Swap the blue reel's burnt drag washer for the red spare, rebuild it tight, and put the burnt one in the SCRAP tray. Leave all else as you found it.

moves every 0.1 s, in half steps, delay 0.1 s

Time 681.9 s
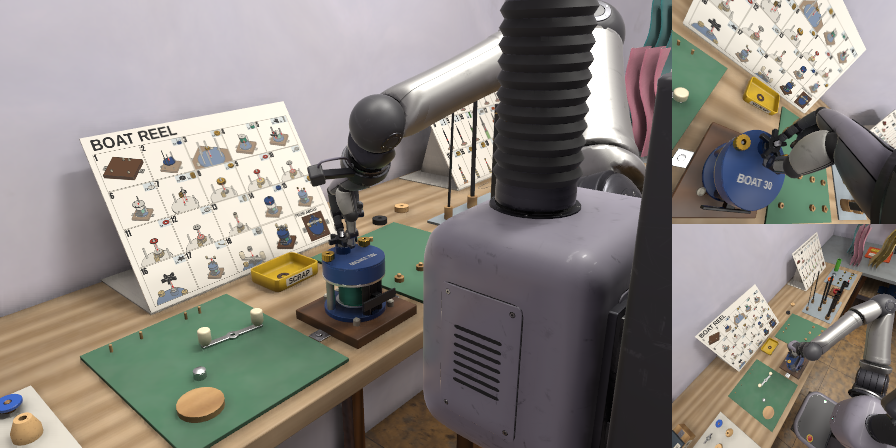C521 R501578445500600499473501596014t513521605i512558606m506536562r491534555e580513441

R498498496503522501500t502501499i500498499
R500498500502490499500t502501499
R500498500i500499500
hold
Rt500501500
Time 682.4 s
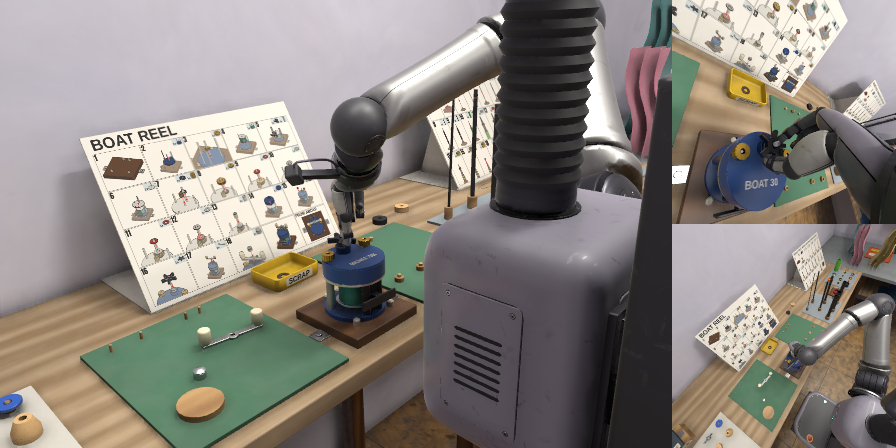C521 R501578444500600500489500599012t514522604i513557605m506536562r491534555e573509439

hold
hold
R499492498
R499486498498500501500t499500500
R499480498
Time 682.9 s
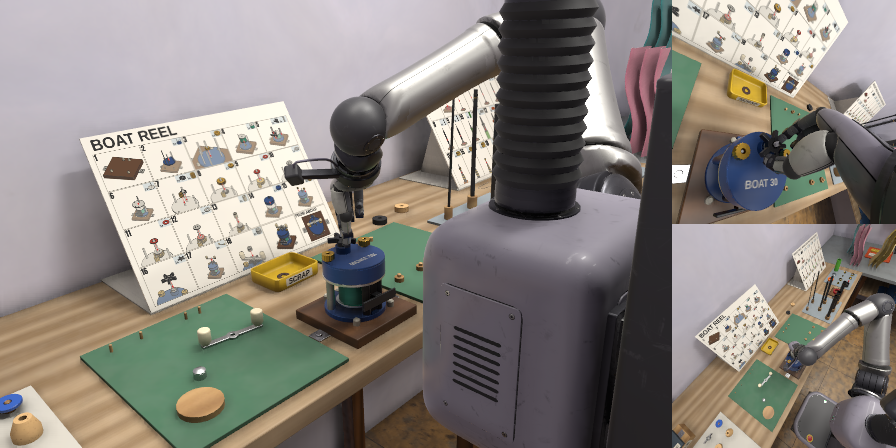C521 R501577444500600500488500599012t514522604i513557606m506536562r491534555e573509439

R499478498500494500500
R498484501500462500500e541524515
R498492501500424500500t500499500e573558530
R497498504500398500500e595598546
R497500504501388502500
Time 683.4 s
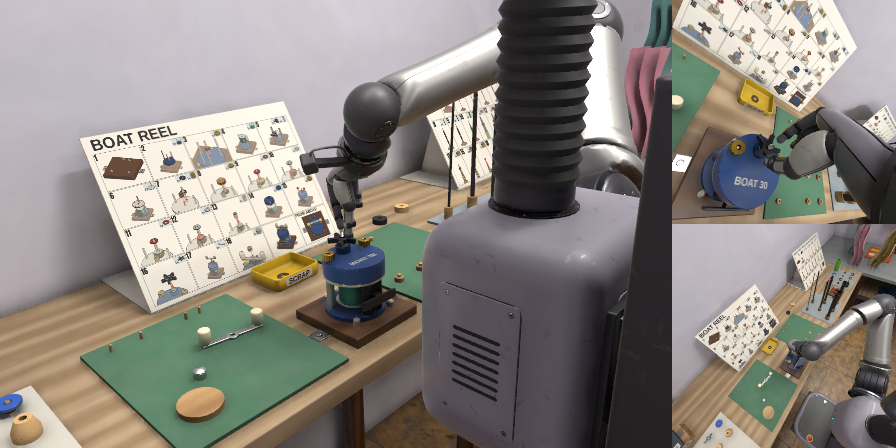C521 R500574444500600499462501592012t513522604i513557606m506536562r491534555e580512441

R497498504501386502500
R496498502501386502500
R494498501501386502500
R495500503501386502500
R495500503501386502500
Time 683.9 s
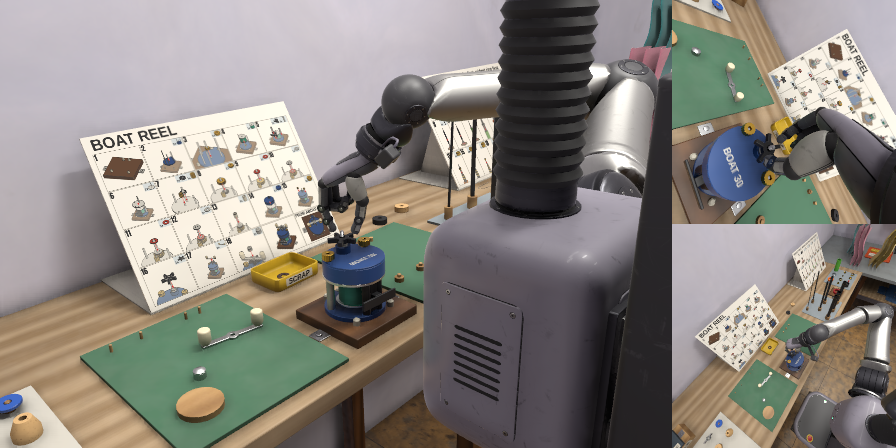C521 R500574445501600499405501532013t513521604i513557606m506536562r491534555e596532447

R494498501501386502500
R493498499501384502500
R492498497501384502500
R494498496501384502500
R494498496501384502500
